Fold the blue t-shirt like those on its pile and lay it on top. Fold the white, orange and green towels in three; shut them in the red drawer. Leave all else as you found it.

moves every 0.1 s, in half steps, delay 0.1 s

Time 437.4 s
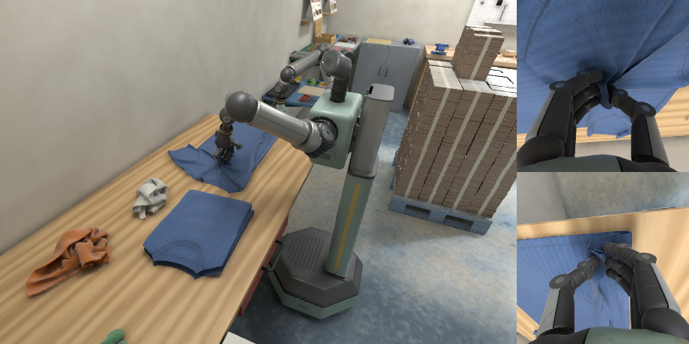C533 R532684651492600503590509458007t500485646i523510646m500509646r477511647e596588688 L464682553483598510439497421006t500513645i523490646m500489647r477490647e492588477

R497500500t500501499
R497498500t500499499i500504500m500505500r500504499 L500498497t500503500i500496500m500497500r500496500
R497498500t500498500i500504500m500504500r500504500 Lt500503500i500496500m500496500r500496500
R496498502t500497500 L499500494t500503500m500497500
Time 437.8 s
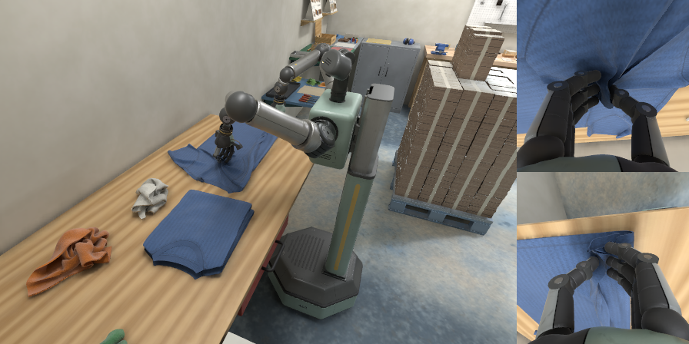C533 R532685651492600503590509458010t500485645i523513646m500513646r477513647e596588688 L463682553483598510439497421010t500514645i523487646m500487647r477487647e492588477

R496498502t500496500i500504500m500504500r500504500 Lt500504500i500496500m500496500r500496500
R497500500r500503500 L500498497t500503500
R497500500t500495500i500505500m500505500r500505500 L500498497t500505500i500495500m500495500r500495500
R496498502t500497500i500503500m500503500r500503500 L500498497t500503500i500498500m500498500r500498500
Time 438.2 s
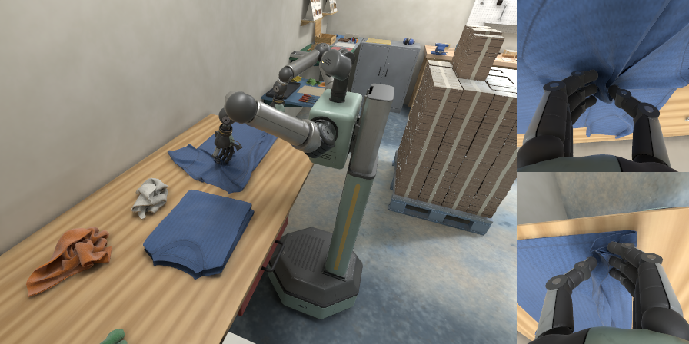C533 R530685651492600503590509458018t500481645i523517646m500517646r477517646e595588688 L463682552483598510439497421017t500518645i523483646m500483647r477483647e492589477

R496498502t500495500i500505500m500505500r500505500e493508502 L501498496t500505500i500495500m500495500r500495500
R496498502t500497500i500503500m500503500r500502500e492510504 L501498496t500502500i500498500m500498500r500498500
Rt500495500i500505500m500505500r500505500 L500500497t500505500i500495500m500495500r500495500
R496498502t500497500i500502500m500503500r500502500 L500500497t500502500i500498500m500498500r500498500
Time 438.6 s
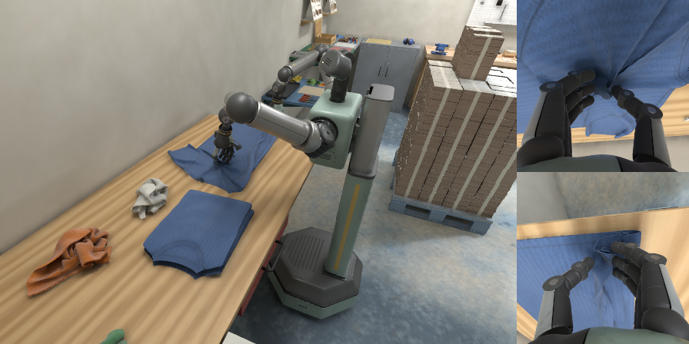C533 R529685652492600503590509458026t500477645i523521646m500521646r477521646e594589688 L463682551483598510439497421026t500522645i523479646m500479647r477479647e492589476

R496500502t500495500i500505500m500505500r500505500 L500498497t500505500i500495500m500495500r500495500
R496498502t500497500i500502500m500502500r500502500 L500498497t500502500i500498500m500498500r500498500
R497498500t500495500i500505500m500505500r500505500 L500498497t500505500i500495500m500495500r500495500
R497498500t500498500i500502500m500502500r500502500 L501498496t500502500i500498500m500498500r500498500
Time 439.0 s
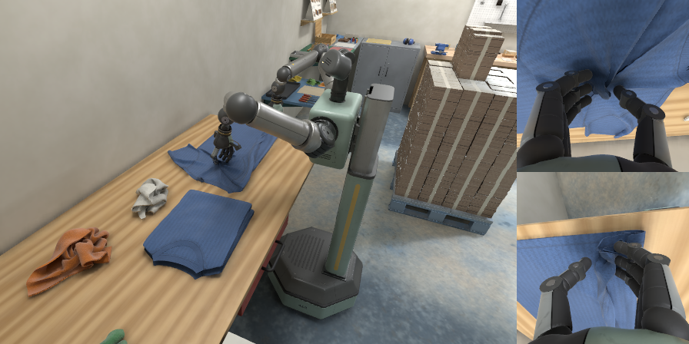C533 R528685653492600503590509458035t500473645i523526646m500526646r477525647e593589688 L462682551483598510439497421033t500526645i523475647m500475647r477475647e492589476

R497498500t500495500i500505500m500505500r500505500 L501498496t500505500i500495500m500495500r500495500
R496498502t500498500i500502500m500502500r500502500 L500500497t500502500i500498500m500498500r500498500
R496500502t500495500i500505500m500505500r500505500 L500500497t500505500i500495500m500495500r500496500
R499500502t500494500i500506500m500506500r500506500 L500498497t500508500i500493500m500493500r500493500
